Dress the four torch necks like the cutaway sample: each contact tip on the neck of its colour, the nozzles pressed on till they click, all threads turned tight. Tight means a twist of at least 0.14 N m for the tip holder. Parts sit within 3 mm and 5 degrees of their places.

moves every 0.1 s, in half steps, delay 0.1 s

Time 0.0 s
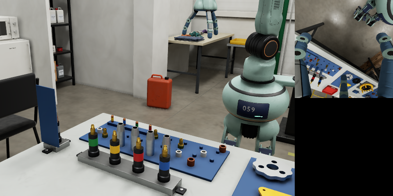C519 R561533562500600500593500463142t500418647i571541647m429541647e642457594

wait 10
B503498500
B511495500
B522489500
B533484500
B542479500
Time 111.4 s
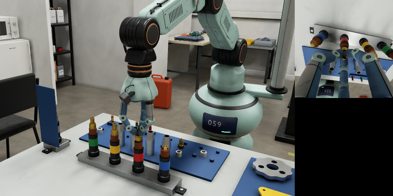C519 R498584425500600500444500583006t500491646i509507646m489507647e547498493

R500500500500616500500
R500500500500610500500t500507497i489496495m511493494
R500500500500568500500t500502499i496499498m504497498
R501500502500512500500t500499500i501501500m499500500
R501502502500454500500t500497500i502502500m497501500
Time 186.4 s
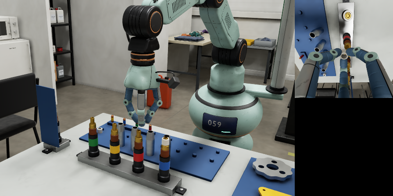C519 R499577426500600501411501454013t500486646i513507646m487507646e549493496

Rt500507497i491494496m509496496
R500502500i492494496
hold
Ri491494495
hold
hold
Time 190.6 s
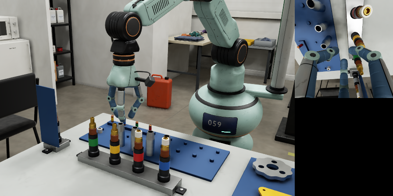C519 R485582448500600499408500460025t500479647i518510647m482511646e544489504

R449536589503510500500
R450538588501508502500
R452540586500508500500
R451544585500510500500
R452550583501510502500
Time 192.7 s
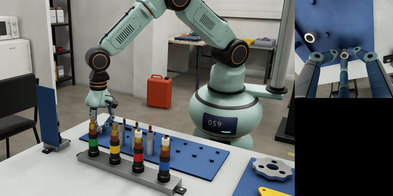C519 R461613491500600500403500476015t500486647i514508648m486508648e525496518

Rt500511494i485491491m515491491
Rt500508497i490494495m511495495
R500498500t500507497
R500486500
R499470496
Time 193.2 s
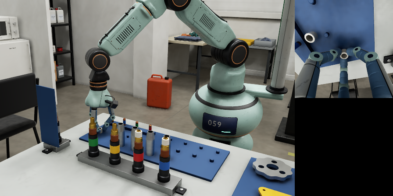C519 R461613491500600500403500476014t500486647i513507647m487508647e525496518

R502446480
R504430461
R503428441
R503434428
R505438421
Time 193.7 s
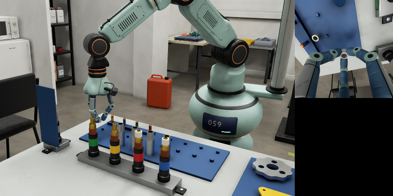C519 R462598483500600500403500476014t500486647i513507647m487508647e529492517

R507444417500502500500t500509495i488493493m512493493
R505448415t500508496i489494494m511494494
R504452414t500509496i488493493m512493493
R504458414t500508496i489494494m510494494
R505466418t500509496i488493494m512493494
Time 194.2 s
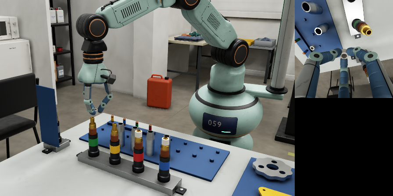C519 R463583460500600500403500477013t500486646i513507646m487508647e531496509

R503482438t500510495i486492493m513493493
R501496460t500511495i486492492m514492492
R500502482
Rt500507497i490494495m510494495
hold
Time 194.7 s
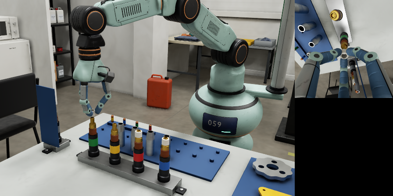C519 R463578446500600500403500477013t500486646i513507647m487507647e530506502

hold
Rm510495495
R500504500
R500508500
R500510500
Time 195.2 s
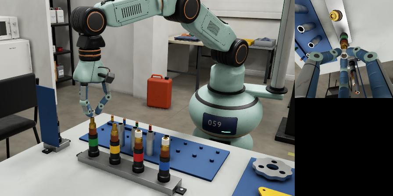C519 R463579446500600500403500477014t500486647i513507647m487508647e530506502

R500512500
R500512500
R500512500
R500512500
R500510500
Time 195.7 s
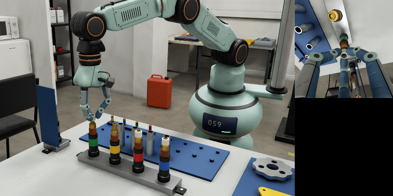C519 R463582446500600500403500477014t500486647i513507647m487508647e530506501

R500510500
R500512500
R500512500
R500508500
R500500500t500509496i489494494m511494494
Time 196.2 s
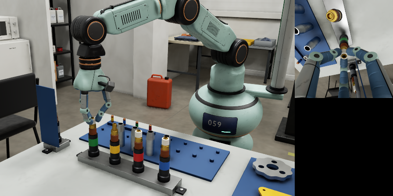C519 R463584446500600500403500477014t500486647i513507647m487508647e529507501

Ri488493493m512493493
hold
Rm512493494
hold
hold
Rt500508497i490494495m510494495
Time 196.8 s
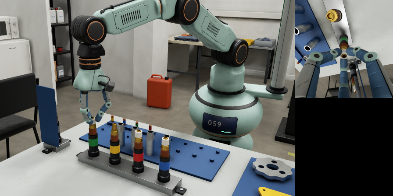C519 R463584446500600500403500477014t500486647i514507647m486508647e529507501

Rt500503499i496498498m504498498
Rt500499500i501500500m499500500
Rt500497500i502501500m498501500
Rt500495500i504502500m496502500
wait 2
Ri501501500
Rt500499500
R500488500
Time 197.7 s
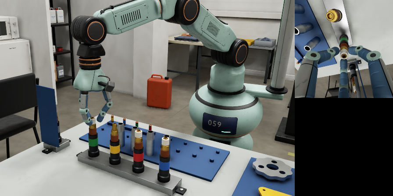C519 R463584446500600500403500477024t500480647i518509647m482510647e529507501

R501472502t500501500i499500500m501500500
R502464506500502500500
R504464515500504500500
R511490538500506500500
R521522563500508500500
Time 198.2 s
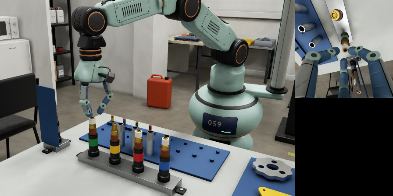C519 R464578447500600500402500478023t500481647i517510647m483510647e531503503

R525540578500510500500
R527550584500510500500
R526554582502510499500
R526556582502510499500
R526558582500510500500
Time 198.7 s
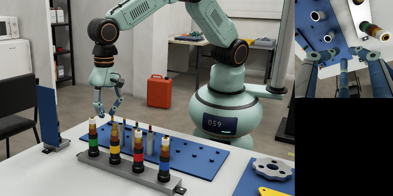C519 R471588468500600500401500487023t500481647i517510647m483510647e536489512

R526558582500510500500
R525556581502510499500
R523554575502510499500
R519544557500508500500
R512530539501508502500
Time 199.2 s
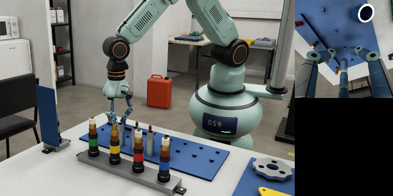C519 R478604490500600500400500496023t500481647i517510647m483510647e537484519

R507514521
hold
hold
R501514502
R503528500t500506500i495497500m505497500
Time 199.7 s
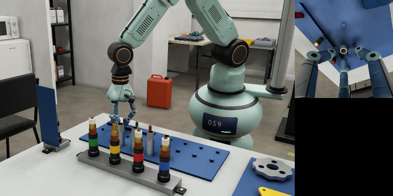C519 R480608495500600500400500500023t500481647i517510647m483510647e536483521

R502526499
R500514500t500506500i495497500m505497500
R501506502t500503498i497499498m503498498
Rt500506496i492496495m508495495
Rt500510495i486493492m513492492
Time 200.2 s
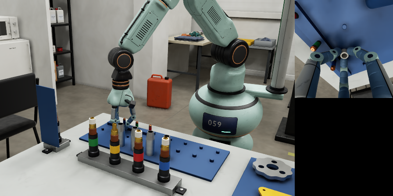C519 R480613495500600500400500500016t500486647i515508648m486508648e534486519

Rt500511495i485492492m515491492
Rt500510495m514492492
Ri485492492m514493492
R499498498
R497486497
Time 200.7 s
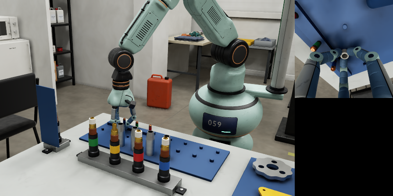C519 R480613496500600500400500500013t500487646i514508646m487507646e534486519

R499468493
R501446476
R503432456
R503430435
R502436423
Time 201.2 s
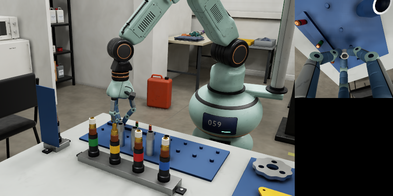C519 R480602490499600500400499500013t500487646i514508646m487507646e539482520

R501442416m515494493
R503448412
R503454409
R502458408
R502462405
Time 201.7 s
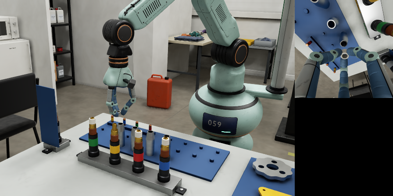C519 R480587467500600500400500500013t500487646i514508646m487508647e543483513

R502468405
R500474406
R501480413
R502492433
R501502457
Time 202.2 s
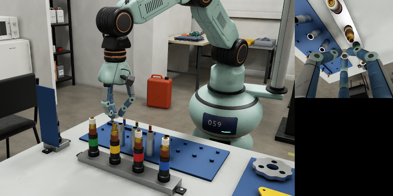C519 R481578441500600501400500500013t500487646i514508646m487508647e541494501

R499504483
R499502496
Rt500509496i485493492m515494492
hold
hold
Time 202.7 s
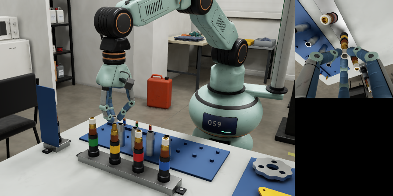C519 R481578436500600500400500500013t500487646i514508646m487508647e540499498

R500502500
R500506500
R500508500
R500510500
R500512500
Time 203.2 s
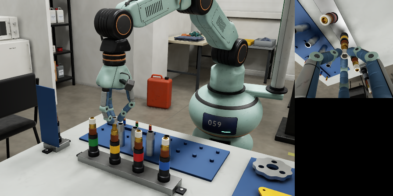C519 R481579436500600500400500500013t500487646i514508646m487508647e540499498

R500512500
R500510500
R500512500
R500512500
R500512500
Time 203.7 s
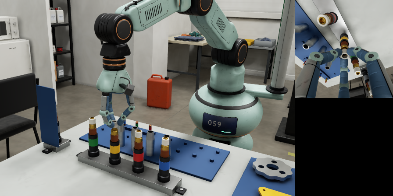C519 R481583436500600500400500500013t500487646i514508646m487508647e539500498

R500512500
R500510500
R500500500
hold
hold
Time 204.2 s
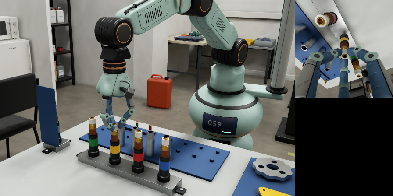C519 R481584436500600500400500500013t500487646i514508646m487508647e539500497

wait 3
Rt500508496i485494492
Rt500504499i493497497m507497497
Rt500499500i501500500m499500500
Rt500498500i502501500m498501500
Rt500496500i503502500m497502500
Rt500496500i503502500m497502500
hold
Rt500497500i501500500
hold
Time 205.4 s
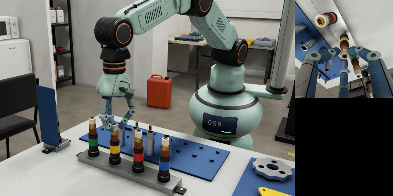C519 R481585436500600500400500500023t500482647i518510647m483510647e539500497

R500490500
R500476500t500501500i498500500m502499500
R506462513t500503499i496499498m504497498
R515456531t500506497i492496496m508495496
R526472554t500502500i497498499m503498499
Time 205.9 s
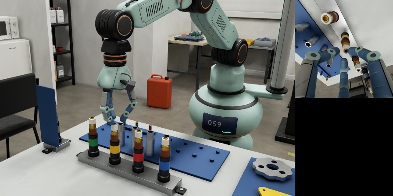C519 R482579438500600500400500500020t500482646i516510646m485509646e540498499

R535502574t500504499i494496498m506497498
R540524586t500507497i492495496m508495495
R542538585t500500501i501500500m500500501
R542546585t500496502i505503503m494503503
R539550582
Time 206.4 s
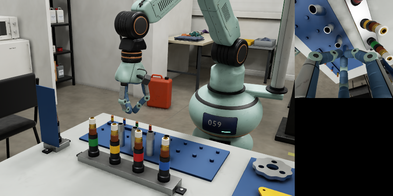C519 R492583459499600500400499500006t500487645i510505643m492505643e549481511

R538552580m495503502
R538556580
R538556578
R536554572
R527546558
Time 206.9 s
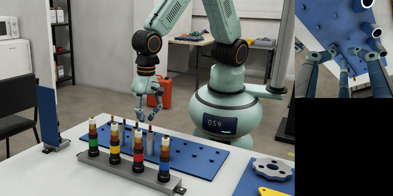C519 R503597481499600500400499500018t500483646i514508646m485508646e553474518

R519532539
R509518521
R504506507
hold
hold
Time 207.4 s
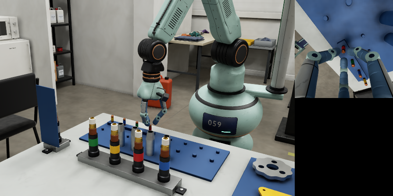C519 R506604488500600500400500500018t500483646i514508646m485508646e553473520

R500502500
R503516500
R503528500t500505500i497498500m504498500
R502524499
R500514500i496498500m504498500
R500508500t500505500i496498500m504497500
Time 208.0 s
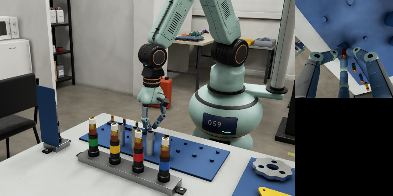C519 R507608488500600500400500500011t500487646i512507646m488507647e551475518

Ri496498500m504497500
R500500500t500501500i499500500m501499500
Rt500503498i495497497m506497497
Rt500507495i490494493m511494492
Rt500510494i487492491m514492491
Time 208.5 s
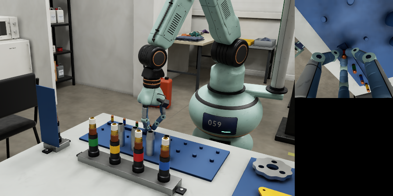C519 R507609488500600500400500500007t500489647i510506646m490506647e550476518

R500498500
R500484500i488494493
R499466496m513494492
R497448474
R494434448
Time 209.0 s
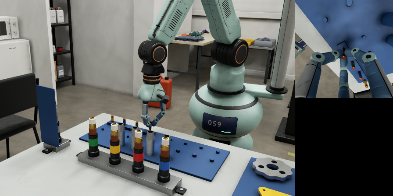C519 R507604487500600500400500500005t500490646i509505646m491505646e552474519

R490434428
R488442416
R486448408
R488454406
R488456404
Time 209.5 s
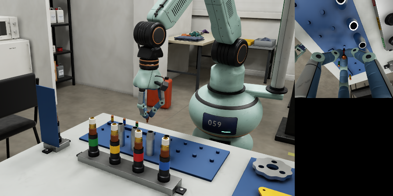C519 R503587465500600500400500500005t500490646i509505646m491505646e555474516

R486458405
R485462403
R487466402
R487470402
R487476409
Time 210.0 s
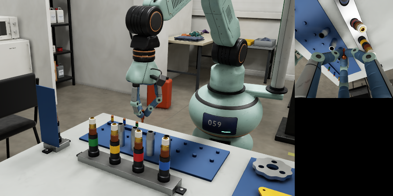C519 R500577439500600501400500500005t500490646i509505646m491505646e552484504

R490488431
R493500457
R496502480
hold
hold
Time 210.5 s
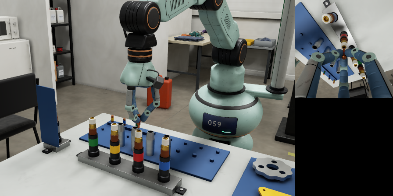C519 R498575425500600500400500500005t500490646i509505646m491505646e548495495

hold
hold
R500502500
R502506499
R502510499
R500512500
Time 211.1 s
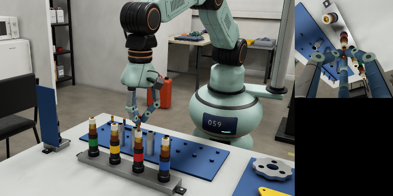C519 R498575425500600500400500500005t500490646i509505646m491505646e548495495

R500512500
R500512500
R500510500
R500510500
R500510500
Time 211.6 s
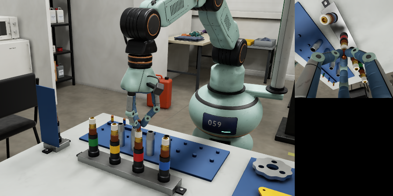C519 R498579425500600500400500500005t500490646i509505646m491505646e548496494

hold
R500500500
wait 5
Rt500506498i492496496m508496496
Rt500501499i498499499m502499499
Rt500499500i501501500m499501500
Rt500497500i503502500m497501500
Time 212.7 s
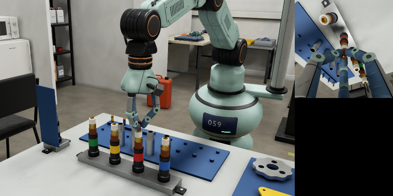C519 R498579425500600500400500500006t500489646i510506646m490506646e548496494

Ri502501500
Rm499501500
R500494500t500497500i501501500m498502500
R500480500t500497500i502501500m498502500
R500466503
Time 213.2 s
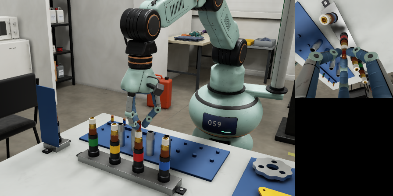C519 R498578425500600500400500500013t500486646i513507646m488507646e548496494

R500464513t500498501i502501501m498501501
R499474530
R496502561
R495526585
R496538596
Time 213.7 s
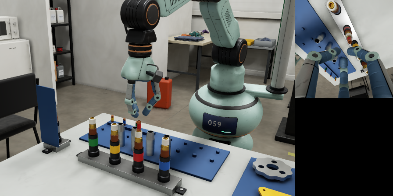C519 R497574435500600500400500500018t500483647i515508647m485509647e550489500

R495544598
R495546598
R495548598
R495548598
R495548595
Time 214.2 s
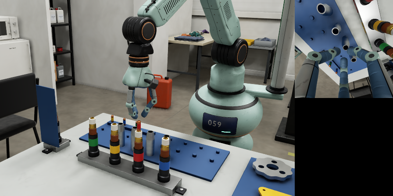C519 R496586462500600500400500500018t500483647i515508647m485509647e551478512

R495550595
R494550596
R495550595
R496544583
R498532561
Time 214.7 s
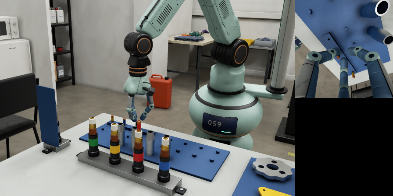C519 R495600488500600500400500500018t500483647i515508647m485509647e549475520

R499520537
R498510517
hold
hold
R500516500
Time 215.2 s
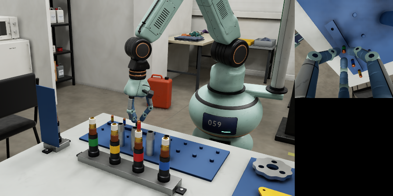C519 R495604495500600500400500500018t500483647i515508647m485509647e547476522

R500530500t500506500i495498500m505497500
R500526500
R500516500t500506500i495497500m505497500
Rt500506500i495497500m505497500
R500502500t500501499i499499499m503498499
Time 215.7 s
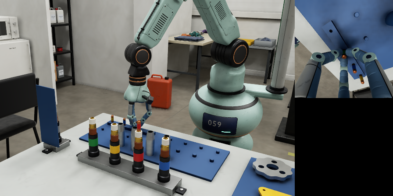C519 R495609495500600500400500500008t500489647i511506647m490506647e544478521

Rt500505497i494496496m506496496
Rt500508495i489493493m511494493
Rt500510494i487493492m512493492
Rt500508496i490495494m509495494
R500496500
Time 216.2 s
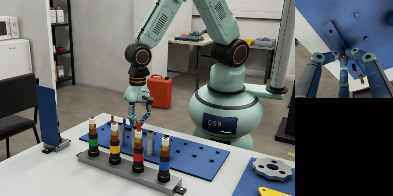C519 R495609495500600500400500500005t500490646i510506646m491505646e544478520

R500484500
R499468498i490494495
R495452491
R488444479
R473442455
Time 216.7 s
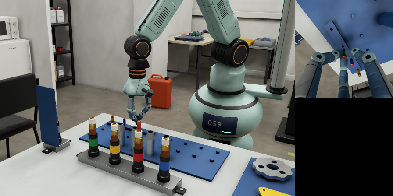C519 R494601494499600500400499500005t500490646i509506647m491505646e547475522

R458444433
R452450423
R451454421t500508496i489493493m512495494
R448454418t500507497i491494494m510496495
R448456418i490493494m511495495
